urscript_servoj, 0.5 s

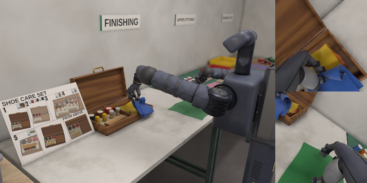R joints 56 70 -54 137 -126 79 -115, 446 -238 99, 0 9 -100, 100 -2 0, 64, tips 15 7 124, 23 86 125, 7 86 125, -10 40 66, -21 39 60. L joints 103 15 -112 67 92 -65 54, 654 64 94, -28 0 -96, -96 -2 28, 0, tips 13 -32 124, 24 -45 124, 6 -47 125, -10 -43 56, -22 -42 51. Torso joints 599. Base. Camera -308 1199 680, 61 -72 -33, -76 -65 3
servoj([0.9806, 1.2238, -0.9469, 2.3867, -2.2021, 1.3871, -1.9985]) # right
rq_move(85) # right
set_thumb([0.015, 0.007, 0.124]) # right
set_index([0.023, 0.086, 0.125]) # right
set_middle([0.007, 0.086, 0.125]) # right
set_ring([-0.010, 0.040, 0.066]) # right
set_little([-0.021, 0.039, 0.060]) # right
servoj([1.7989, 0.2553, -1.9551, 1.1627, 1.6068, -1.1420, 0.9467]) # left
rq_move(255) # left
set_thumb([0.013, -0.032, 0.124]) # left
set_index([0.024, -0.045, 0.124]) # left
set_middle([0.006, -0.047, 0.125]) # left
set_ring([-0.010, -0.043, 0.056]) # left
set_little([-0.022, -0.042, 0.051]) # left
set_torso([0.599])
set_base([0.000, 0.000, 0.0000])

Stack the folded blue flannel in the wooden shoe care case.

servoj([0.9803, 1.2239, -0.9470, 2.3865, -2.2017, 1.3862, -1.9987]) # right
rq_move(84) # right
set_ring([-0.010, 0.040, 0.065]) # right
set_little([-0.021, 0.039, 0.059]) # right
servoj([1.7390, 0.1961, -1.9454, 1.0011, 1.5646, -1.0864, 0.8780]) # left
set_thumb([0.020, -0.071, 0.106]) # left
set_index([0.017, -0.029, 0.116]) # left
set_middle([0.004, -0.030, 0.114]) # left
set_ring([-0.011, -0.042, 0.056]) # left
set_little([-0.021, -0.041, 0.052]) # left
set_base([0.000, 0.000, -0.0004])
